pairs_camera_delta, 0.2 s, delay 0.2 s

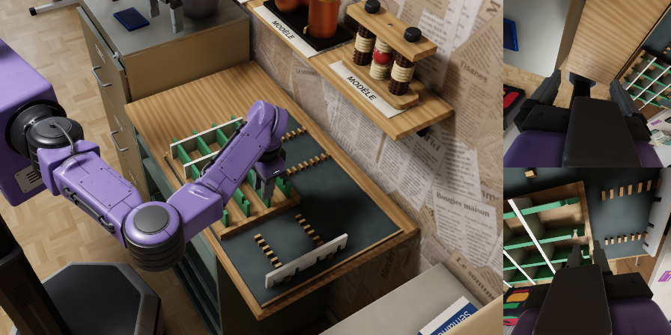R 27 50 1175, 0 67 74, 50 64 -58, 24. L -228 -394 1356, 0 67 74, 69 53 -49, 94. Base. Camera 1019, 0 -67 -74

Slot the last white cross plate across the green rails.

R: position x=+68 y=+74 z=-60 rotation rx=-0.2 ry=+0.1 rz=-0.1 | L: position x=+0 y=+0 z=+0 | base forward=+0 left=+0 turn_left=+0.0
